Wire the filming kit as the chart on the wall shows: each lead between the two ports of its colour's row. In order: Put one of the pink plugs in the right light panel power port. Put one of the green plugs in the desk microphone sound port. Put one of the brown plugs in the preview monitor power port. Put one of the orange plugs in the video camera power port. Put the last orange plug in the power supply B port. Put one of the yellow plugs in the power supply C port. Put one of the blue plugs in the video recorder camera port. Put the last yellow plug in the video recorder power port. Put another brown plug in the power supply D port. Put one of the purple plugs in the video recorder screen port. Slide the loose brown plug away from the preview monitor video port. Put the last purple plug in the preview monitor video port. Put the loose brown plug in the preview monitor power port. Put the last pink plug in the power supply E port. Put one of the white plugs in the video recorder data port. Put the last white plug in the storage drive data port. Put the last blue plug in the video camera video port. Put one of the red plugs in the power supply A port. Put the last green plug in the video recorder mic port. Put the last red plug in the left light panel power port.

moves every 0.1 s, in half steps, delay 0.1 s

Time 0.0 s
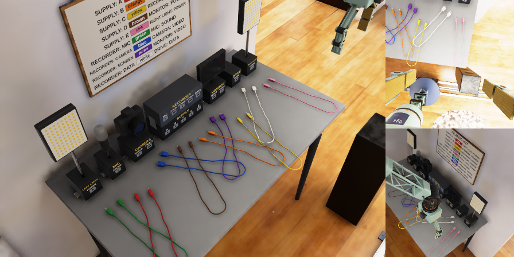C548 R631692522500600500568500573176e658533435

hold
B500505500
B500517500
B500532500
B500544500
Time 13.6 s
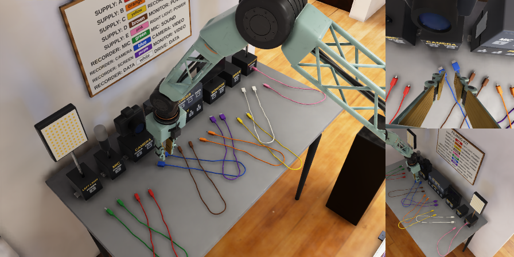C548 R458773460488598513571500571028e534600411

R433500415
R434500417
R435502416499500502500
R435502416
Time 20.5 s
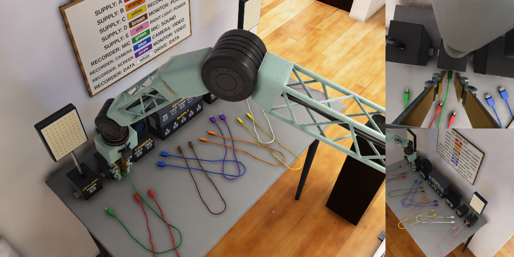C548 R421777446487598512569500573028e519622401

R513480490
R530462486
R556456503500506500500
R577474526498514499500
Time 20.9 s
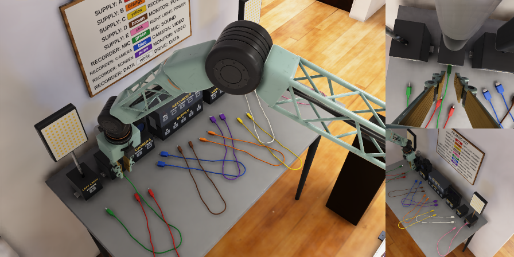C548 R425772444486598513569500572028e521616400

R589492547498520499500
R590500558498520499500
R590510564498520496500
R592510565498522496500
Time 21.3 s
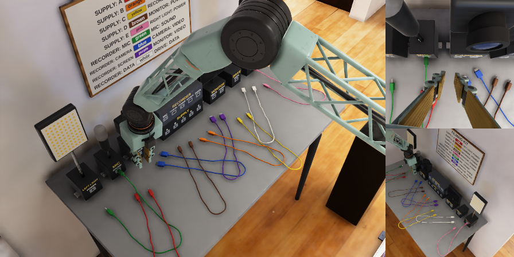C548 R444770454487598514578501562028e529604405

R592508562498522496500
R590508564500522497500
R589508562500522497500
R587508561500520497500
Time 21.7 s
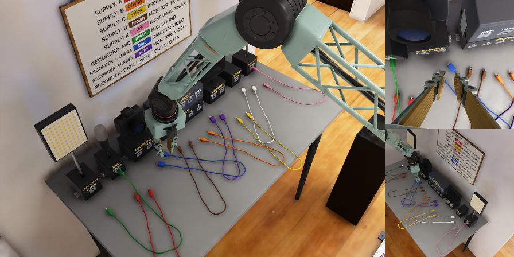C548 R464772468490598515588502548028e538599416

R586508560501520496500
R583506557501518496500
R563504543500514497500
R542504528500510497500
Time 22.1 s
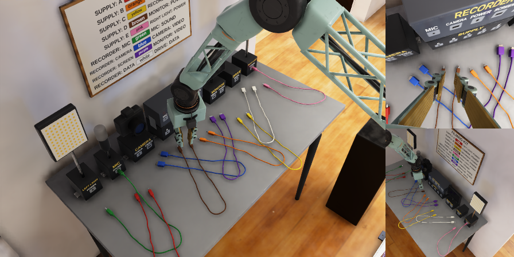C548 R483774481492598516593502535028e546596425

R520502514501506496500
R505502504
hold
hold
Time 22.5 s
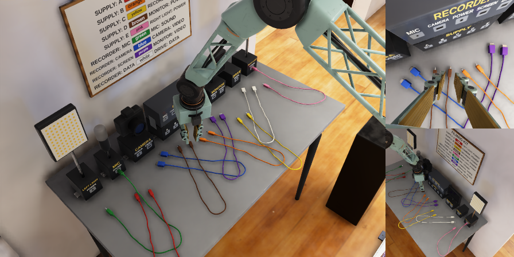C548 R487774484494599516595500532028e548596428

R500520497500496500500
R500542497500494500500
R499550502
R497540503
